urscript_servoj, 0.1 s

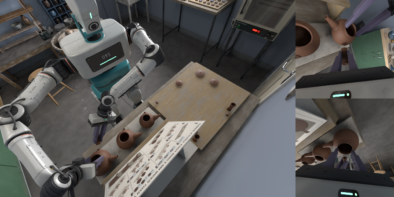R joints 108 41 -124 59 -50 97 44, 487 -328 153, -35 23 -91, -54 -84 0, 54. L joints 99 -10 -108 89 -108 35 117, 393 -280 127, 21 -63 -75, -3 -77 64, 21. Torso joints 369. Base. Camera 758 -133 836, -48 27 -84, 60 80 -9
servoj([1.8792, 0.7152, -2.1574, 1.0370, -0.8653, 1.6884, 0.7732]) # right
rq_move(147) # right
servoj([1.7356, -0.1803, -1.8929, 1.5453, -1.8828, 0.6023, 2.0345]) # left
rq_move(214) # left
set_torso([0.369])
set_base([0.000, 0.000, 0.0000])

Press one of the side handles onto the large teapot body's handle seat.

servoj([1.8649, 0.7166, -2.1597, 1.0380, -0.8664, 1.6732, 0.7680]) # right
servoj([1.7141, -0.2023, -1.9005, 1.5124, -1.9417, 0.5935, 2.0756]) # left
rq_move(255) # left
set_base([0.000, 0.000, -0.0001])
